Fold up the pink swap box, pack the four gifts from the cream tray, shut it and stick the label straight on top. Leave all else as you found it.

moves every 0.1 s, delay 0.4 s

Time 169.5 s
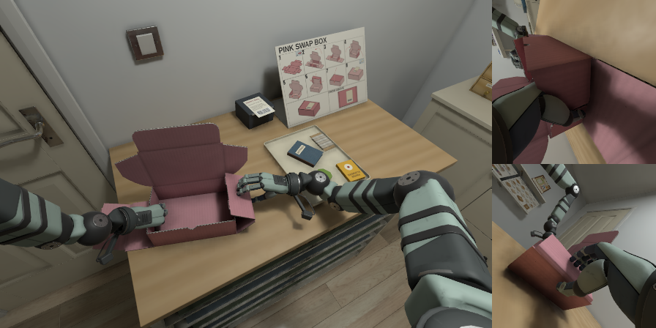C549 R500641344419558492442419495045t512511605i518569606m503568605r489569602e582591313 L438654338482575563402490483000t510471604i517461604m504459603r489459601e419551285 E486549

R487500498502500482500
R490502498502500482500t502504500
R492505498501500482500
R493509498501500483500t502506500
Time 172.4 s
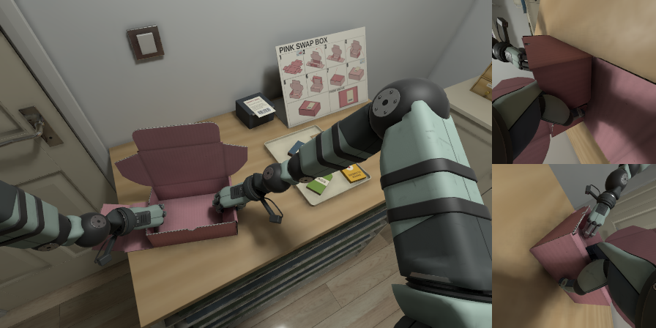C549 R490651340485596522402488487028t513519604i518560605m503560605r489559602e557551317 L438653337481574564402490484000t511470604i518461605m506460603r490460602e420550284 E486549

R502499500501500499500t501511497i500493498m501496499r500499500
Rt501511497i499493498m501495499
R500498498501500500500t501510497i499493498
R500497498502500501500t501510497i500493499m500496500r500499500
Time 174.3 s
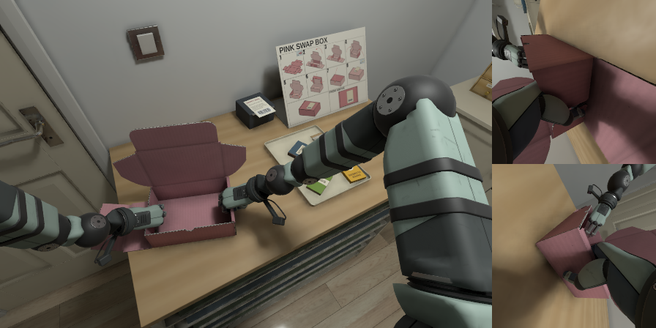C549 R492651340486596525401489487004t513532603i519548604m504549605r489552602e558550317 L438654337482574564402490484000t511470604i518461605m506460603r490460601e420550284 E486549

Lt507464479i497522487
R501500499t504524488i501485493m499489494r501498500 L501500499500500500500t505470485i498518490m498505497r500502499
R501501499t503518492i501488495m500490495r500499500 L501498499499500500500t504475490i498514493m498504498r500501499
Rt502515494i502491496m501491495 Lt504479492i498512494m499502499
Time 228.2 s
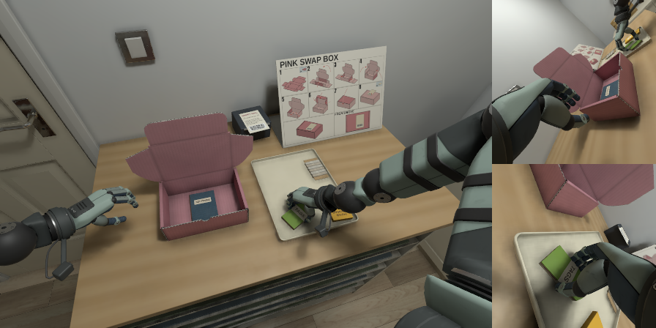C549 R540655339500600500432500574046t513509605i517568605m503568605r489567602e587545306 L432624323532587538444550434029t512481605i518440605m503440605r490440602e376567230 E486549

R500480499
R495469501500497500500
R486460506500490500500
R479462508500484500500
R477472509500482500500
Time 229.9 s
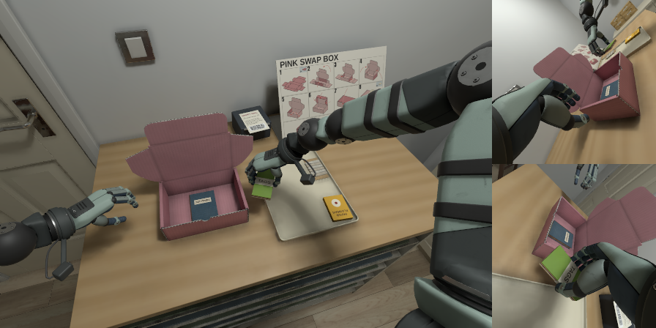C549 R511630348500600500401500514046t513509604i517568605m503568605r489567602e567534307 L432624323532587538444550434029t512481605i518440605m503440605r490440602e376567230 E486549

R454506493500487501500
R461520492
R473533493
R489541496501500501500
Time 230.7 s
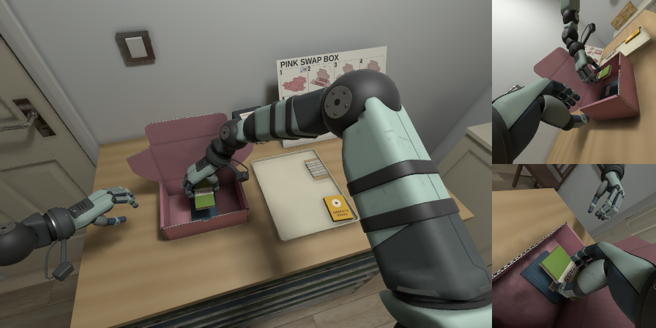C549 R472639344500600499403500475046t513509604i517568605m503568605r489567602e538548315 L433624323532587538444550434029t512481605i518440605m503440605r490440602e376567230 E486549

R501500499
hold
hold
hold
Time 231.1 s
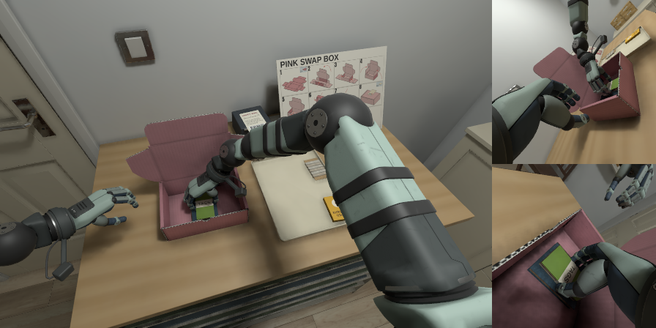C549 R471651344500600500403500475046t513509604i517568605m503568605r489567602e535557317 L433624323532587538444550434029t512481605i518440605m503440605r490440602e376567230 E486549

hold
R502500500
hold
hold
hold
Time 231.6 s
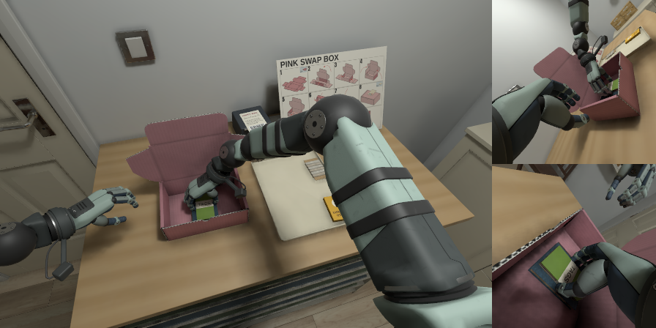C549 R471651344500600500403500475046t513509604i517568605m503567605r489567602e535557317 L433624323532587538444550434029t512481605i518440605m503440605r490440602e376567230 E486549

Rt499508499i500496500m500497499
Rt501500500i500499500m500499500r500499500
Rt500499500i500501500m500501500r500501500
Ri500501500m500501500
Rt499500500i500501500m500502500r500502500
Rt500499500i500502500r500502500
Rt500496500i500505500m500505500r500506500
R501499499t500492500i500508500m500508500r500510500
Rt500491500i500510500m500511500r500512500
Rt500493500i500509500m500509500r500510500
hold
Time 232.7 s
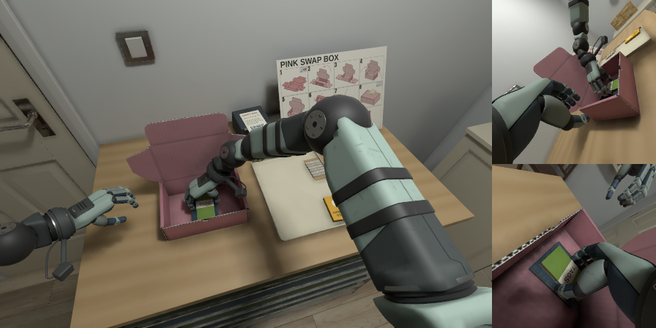C549 R471652344500600500403500475051t513506604i517570605m503570605r489569602e535558317 L433624323532587538444550434029t512481605i518440605m503440605r490440602e376567230 E486549

hold
hold
hold
R501494499
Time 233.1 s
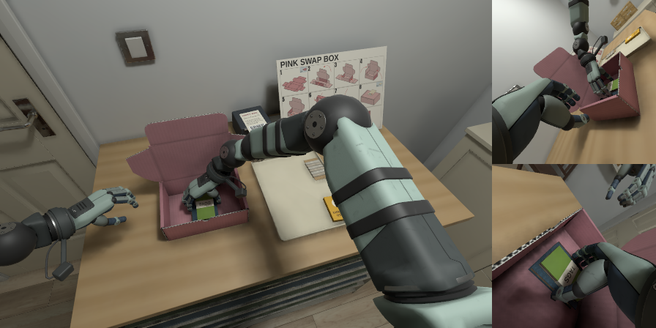C549 R471652344500600500403500475072t513497604i517582605m503581605r489582602e535558317 L433624323532587538444550434029t512481605i518440605m503440605r490440602e376567230 E486549

R501484499e505492499
R503470500
R506458500
R517457502
R534467504
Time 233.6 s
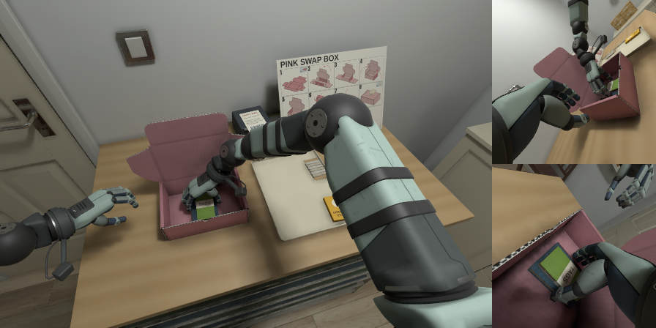C549 R471650344500600500403500475074t513496604i517583605m503582605r489583602e535557317 L433624323532587538444550434029t512481605i518440605m503440605r490440602e376567230 E486549

R547481506
R552493505500501500500
R553499503500502500500
R553500502500503500500
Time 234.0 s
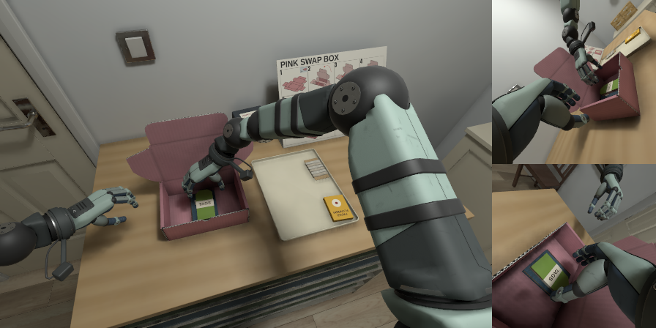C549 R475635345500600500403500475074t513496604i517583605m503582605r489583602e541546315 L433624323533587538444550434029t512481605i518440605m503440605r490440602e376567230 E486549

R552501502500503499500
R553501503500502499500
R552504501500502500500e531502495
R552509496
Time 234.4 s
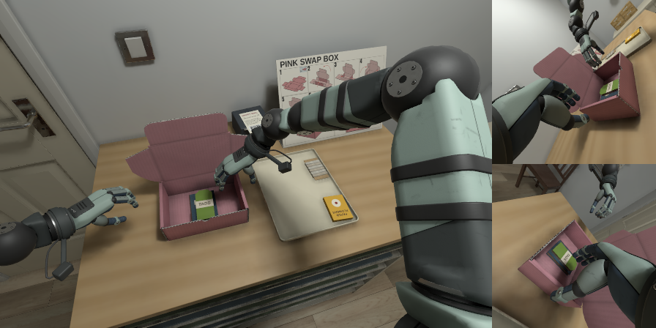C549 R498630347499600500403500477074t513496604i517583605m503582605r489583602e554539312 L432624323532587538444550434029t512481605i518440605m503440605r490440602e376566230 E486549

R552512493500501500500
R550512493500501500500
R550513493500502499500
R550513493
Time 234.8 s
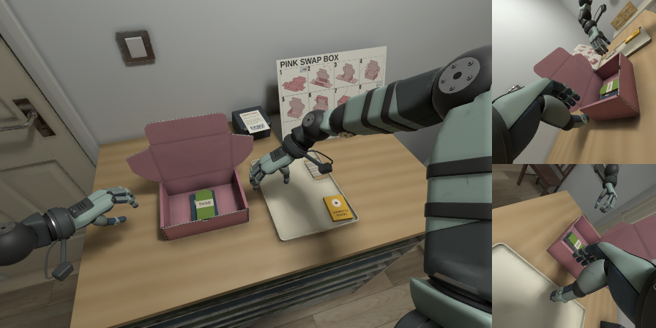C549 R521632348500600500402500481074t513496604i517583605m503582605r489583602e568537309 L432624323532587538444550434029t512481605i518440605m503440605r490440602e376567230 E486549

R550513492500501500500
R551513493500501500500
R539510494
R519504496499501499500
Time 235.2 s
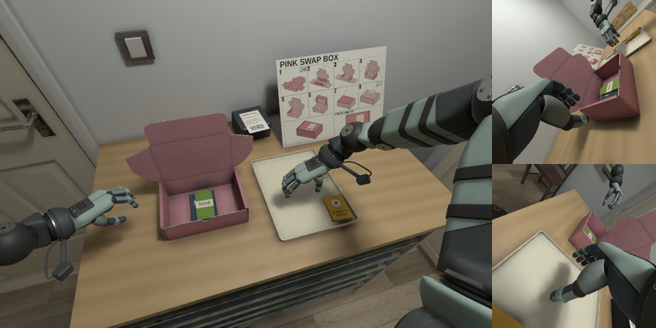C549 R543638345500600501401500483074t513496604i517583605m503582605r489583602e579539306 L432624323532587538444550434029t512481605i518440605m503440605r490440602e376567230 E486549

hold
hold
hold
hold
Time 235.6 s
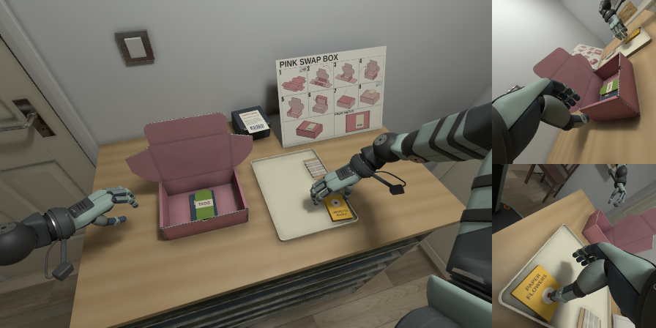C549 R561643343499600500401499484074t513496604i517583605m503582605r489583602e588542304 L432624323532587538444550434029t512481605i518440605m503440605r490440602e375567230 E486549

R500500499
R499500499
hold
hold
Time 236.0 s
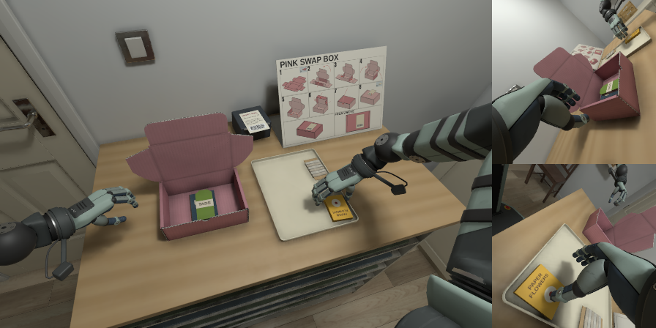C549 R562643343500600500401500485074t513496604i517583605m503582605r489583602e588542303 L432624323532587538444550434029t512481605i518440605m503440605r490440602e376567230 E486549

hold
hold
R501515498501498500500
R502528497501497500500
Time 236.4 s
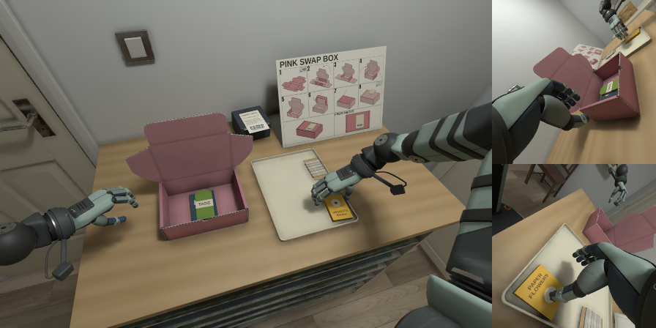C549 R561643343500600500401500485074t513496604i517583605m503582605r489583602e588542304 L432624323532587538444550434029t512481605i518440605m503440605r490440602e376567230 E486549

R502524498
R500514499
R495506498
R490501497500500500500
R488501497
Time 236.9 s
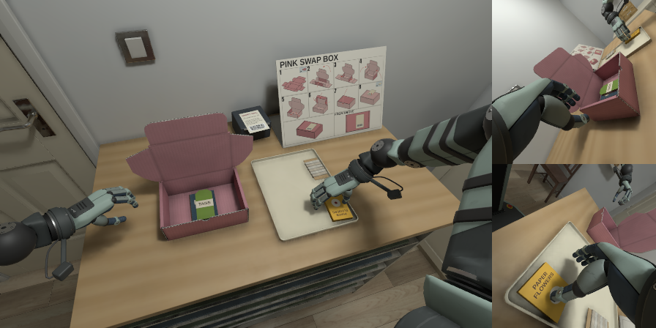C549 R562649342500600500402500482074t513496604i517583605m503582605r489583602e588547306 L432624323532587538444550434029t512481605i518440605m503440605r490440602e376567230 E486549

R489501498
R493500499t499504501
R497500499t499505501
Rt499506501
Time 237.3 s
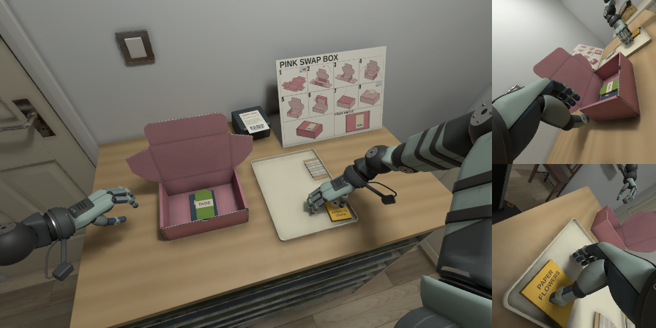C549 R560653342500600500402500482076t513494604i517583605m503582605r489583602e586549308 L432624323532587538444550434029t512481605i518440605m503440605r490440602e376567230 E486549

hold
Rt500506501
hold
Rt500506501
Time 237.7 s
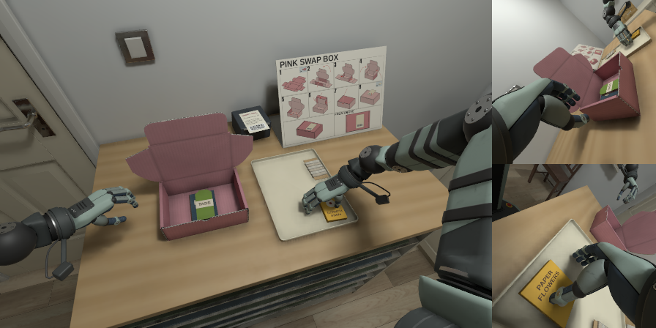C549 R557653342501600500402501482077t513493604i517583605m503582605r489583602e585549309 L432624323532587538444550434029t512481605i518440605m503440605r490440602e376567230 E486549

R501497499
R503494499
R513495500t500502501
R524498502t500498500
R520502501t500496499
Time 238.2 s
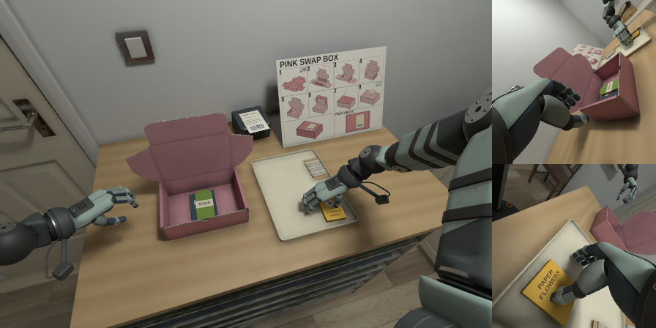C549 R557653342501600500402501482075t512495604i517583605m503582605r489583602e585549309 L432624323532587538444550434029t512481605i518440605m503440605r490440602e376567230 E486549

R509506500
R502507500
R499507499
R499504499
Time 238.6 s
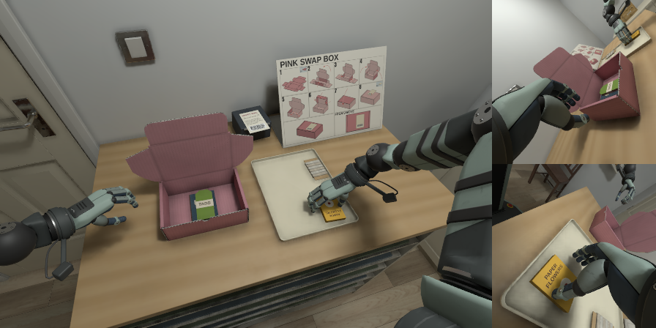C549 R562651343500600500402500482071t512499605i517583605m503582605r489583602e588548307 L432624323532587538444550434029t512481605i518440605m503440605r490440602e376567230 E486549

R500501499
hold
hold
Rt500503500i500498500m500499500r500499500
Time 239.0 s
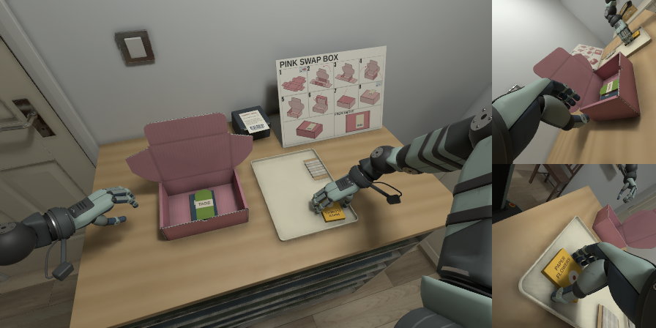C549 R564654343500600500402500482074t512496604i517583605m503582605r489583602e588551308 L432624323532587538444550434029t512481605i518440605m503440605r490440602e376567230 E486549

Rt500506500i500495500m500495500r500496500
Rt500509500i500492500m500492500r500492500
Rt500510500i500490500m500490500r500490500
Rt500511500i500489500m500489500r500489500
Rt500501500i500493500r500489500
Rt500507500i500499500m500501500r501500500
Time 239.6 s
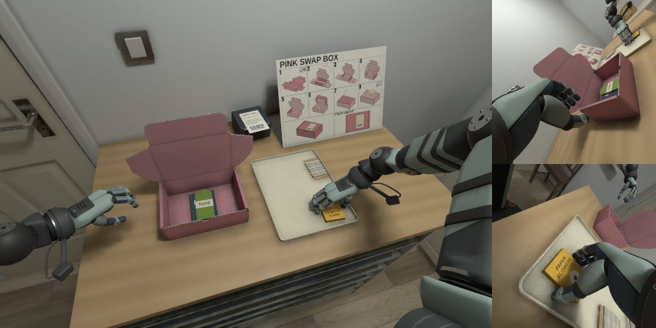C549 R564655343500600500402500482069t512499604i517581605m503581605r489582602e588552308 L432624323532587538444550434029t512481605i518440605m503440605r490440602e376567230 E486549

Rt500515500i500497500m500501500r501500500
Rt500521499i500496500m500501499r501500500
Rt500518499i500493500m501497499r500499500
Ri500491500m501495499
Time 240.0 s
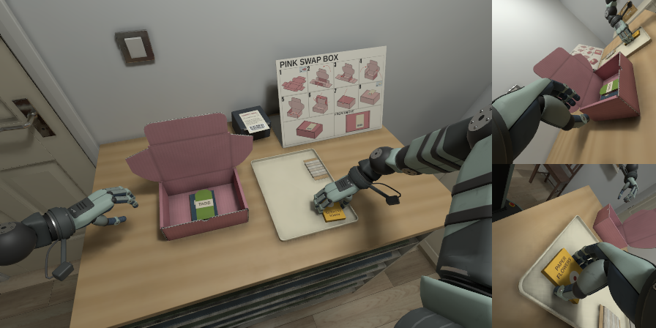C549 R564655343500600500402500482056t513503604i517572605m503571605r489571602e588552308 L432624323532587538444550434029t512481605i518440605m503440605r490440602e376567230 E486549

hold
hold
Rm500495500
hold
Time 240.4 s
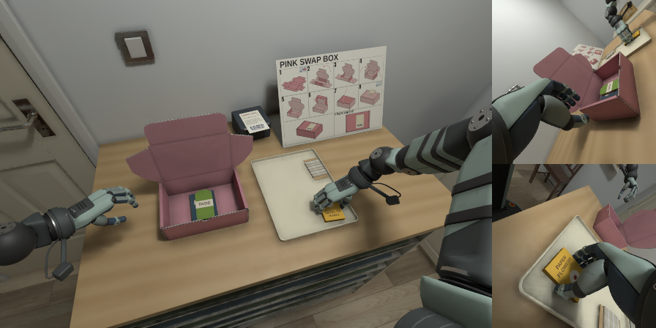C549 R564655343500600500402500482055t513506604i517574605m503574605r490574602e588552308 L432624323532587538444550434029t512481605i518440605m503440605r490440602e376567230 E486549

R500489499
R499477499e503485492
R488468501
R475464503500499500500
R465467505
R459472505500499500500
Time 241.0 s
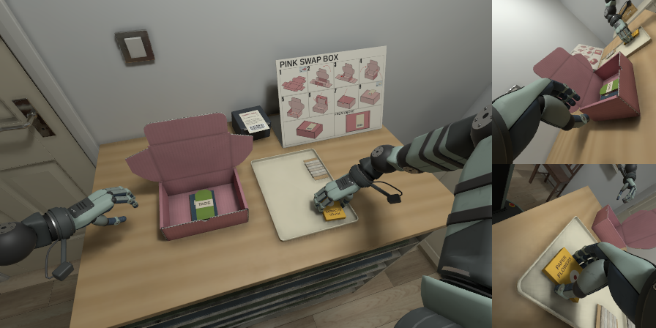C549 R564652343500600500402500482055t513506604i517574605m503574605r489574602e588550307 L432624323532587538444550434029t512481605i518440605m503440605r490440602e376567230 E486549

R455481504
R453489504500499501500
R451493503500498501500
R450493504
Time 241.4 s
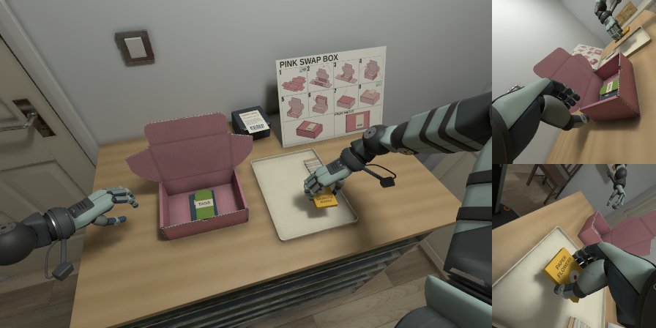C549 R552638345500600500402500481055t513506604i517574605m503574605r489574602e585540304 L432624323532587538444550434029t512481605i518440605m503440605r490440602e376567230 E486549

R449493503500499500500
R450493502500499500500
R450495500500499501500
R450497497500499501500
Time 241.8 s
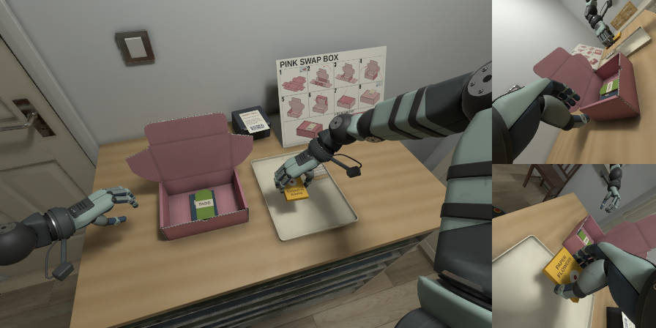C549 R531633347500600500402500479055t513506604i517574605m503574605r489574602e576537307 L432624323532587538444550434029t512481605i518440605m503440605r490440602e376567230 E486549

R450498496500499500500
R450499496500498500500
R450499496
R451499496501499501500
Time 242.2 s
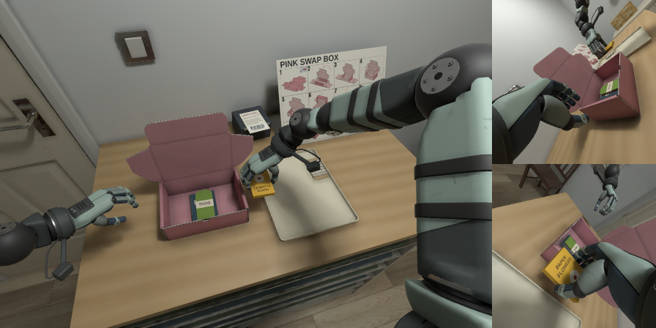C549 R509631348500600500403500478055t513506604i517574605m503574605r489574602e564537310 L432624323532587538444550434029t512481605i518440605m503440605r490440602e376567230 E486549

R453507494
R458518491
R473530492
R490538496e488530509
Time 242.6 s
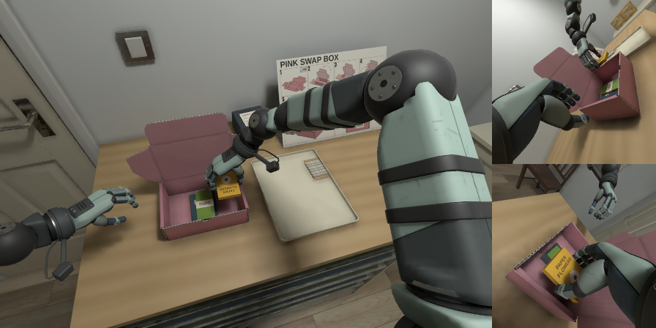C549 R487630346500600500403500475055t513506604i517574605m503574605r489574602e550540313 L432624323532587538444550434029t512481605i518440605m503440605r490440602e376567230 E486549

R499533499e495527508
R502522499
R502511499
hold
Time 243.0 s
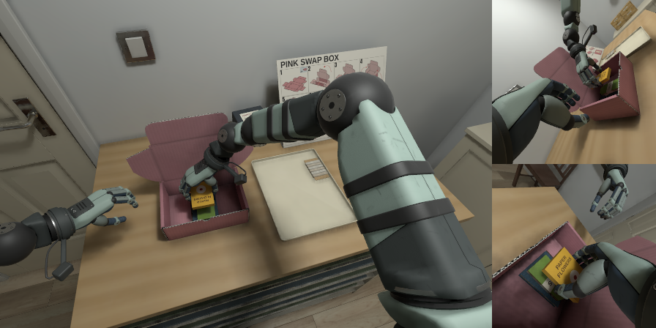C549 R472638344500600500403500475055t513506604i517574605m503574605r489574602e538548315 L433624323532587538444550434029t512481605i518440605m503440605r490440602e377567230 E486549

hold
hold
hold
hold
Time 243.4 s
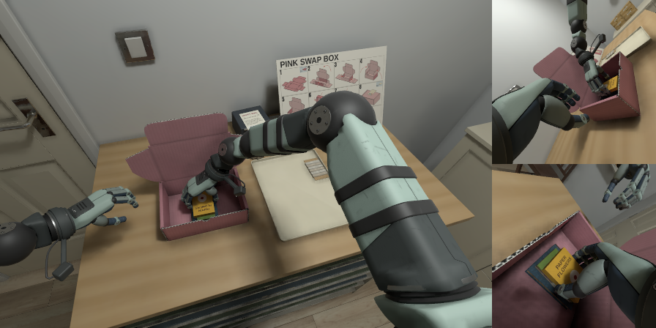C549 R471649344500600500403500475055t513506604i517573605m503574605r489574602e536556317 L432624323532587538444550434029t512481605i518440605m503440605r490440602e376567230 E486549

Rt499509500i500495500m500497500r500499500
Rt500502500i500499500m500499500r500499500
Rt500499500i500501500m500501500r500501500
hold
Rt500499500i500501500m500501500r500502500
Ri500501500m500501500
Rt500496500i500504500m500504500r500504500
Rt500495500i500505500m500505500r500505500
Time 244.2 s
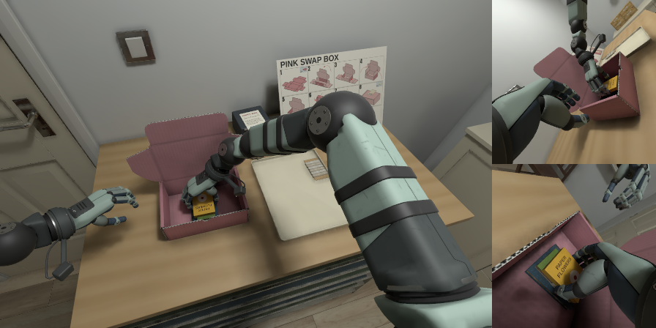C549 R471649344500600500403500475059t513504604i517575605m503575605r489575602e536556317 L433624323532587538444550434029t512481605i518440605m503440605r490440602e376567230 E486549

Rr500504500
Ri500501500m500501500
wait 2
R501496499
R501486499
R504475499
R510464501
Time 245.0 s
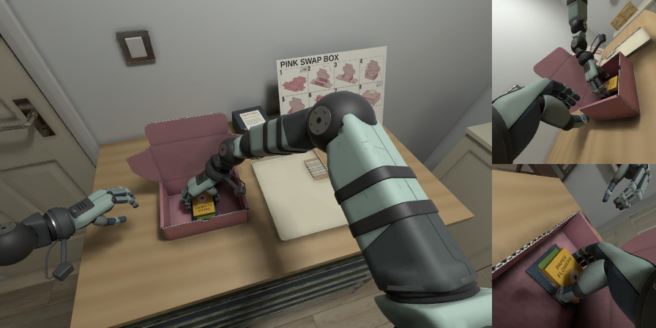C549 R471649344500600500403500475068t513499604i518580605m503580605r489580602e536556317 L433624323532587538444550434029t512481605i518440605m503440605r490440602e376567230 E486549

R520462503
R535470506
R545481508501500500500
R550492511503499501500
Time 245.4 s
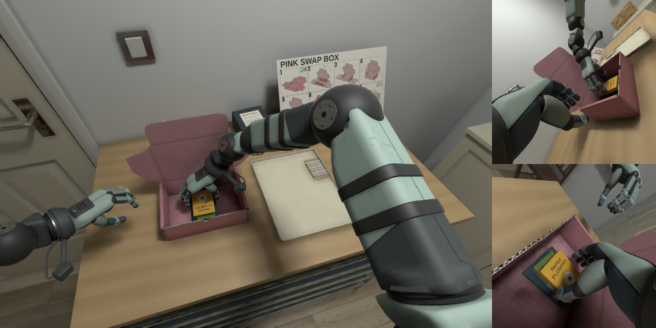C549 R471644344500600501403500475068t513499604i518580605m503579605r489580602e537552316 L433624323532587538444550434029t512481605i518440605m503440605r490440602e376567230 E486549

R551498514504499501500
R551501514504500501500
R550501514505500501500
R550501514505499501500e529503498
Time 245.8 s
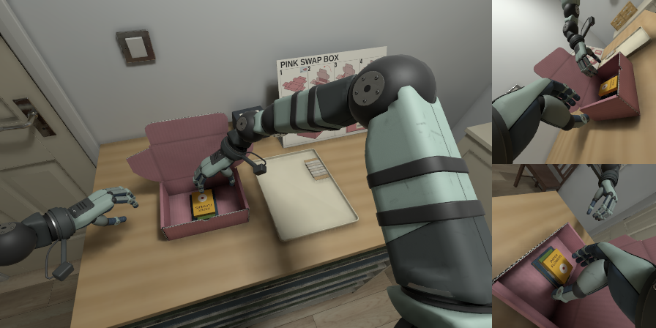C549 R485631347500600501403500475068t513499604i518580605m503579605r489580602e548541313 L433624323532587538444550434029t512481605i518440605m503440605r490440602e376567230 E486549

R550502515505499501500
R549505517505500501500
R547507519506500501500
R547508519506500501500
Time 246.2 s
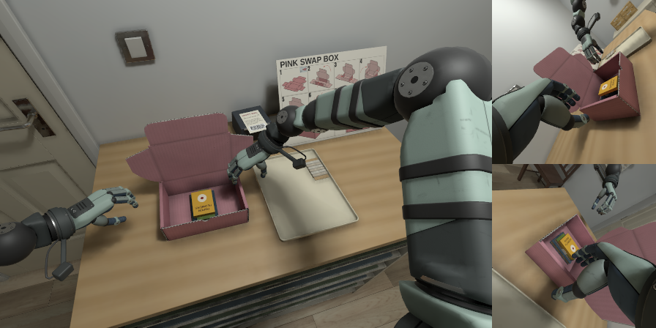C549 R506631353498600508403500475068t513499604i518580605m503579605r489580602e560539312 L432624323532587538444550434029t512481605i518440605m503440605r490440602e376567230 E486549

R547510520506500501500
R544513523506499502500
R540516525505499502500
R537521527504500501500
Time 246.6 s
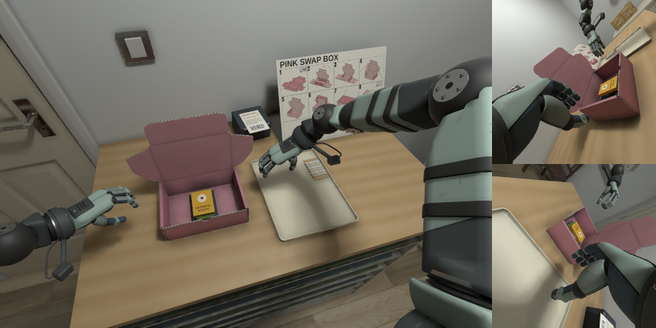C549 R527633361495599516404500474068t513499604i518580605m503579605r489580602e571542311 L432624323532587538444550434029t512481605i518440605m503440605r490440602e376567230 E486549

R530519524503500500500
R516510512
hold
R499498498
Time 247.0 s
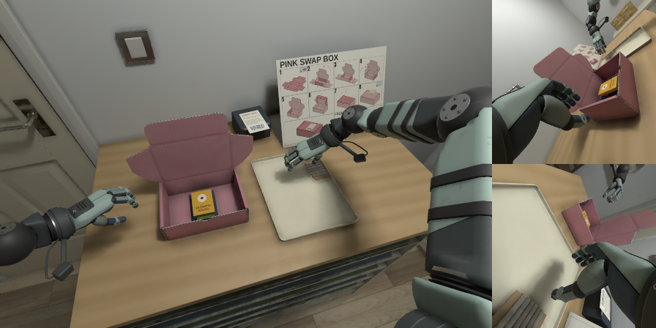C549 R546638372493597524404499473068t513499604i518580605m503579605r489580602e580553313 L432624323532587538444550434029t512481605i518440605m503440605r490440602e376567230 E486549

hold
R499505499
R499519500500501500500
R499526499
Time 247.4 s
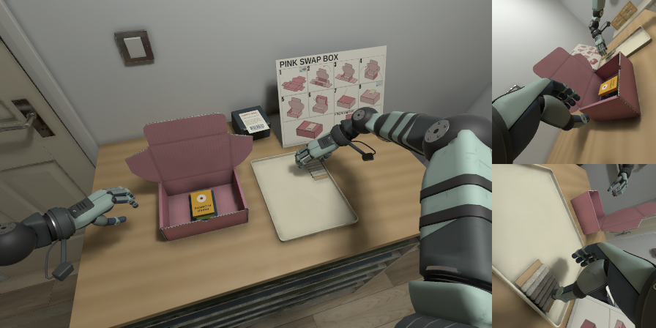C549 R554644378492596526404500472068t513499604i518580605m503579605r489580602e582563314 L432624323532587538444550434029t512481605i518440605m503440605r490440602e376567229 E486549

R500520499
R498510498
R494503495
R490502493t500502500
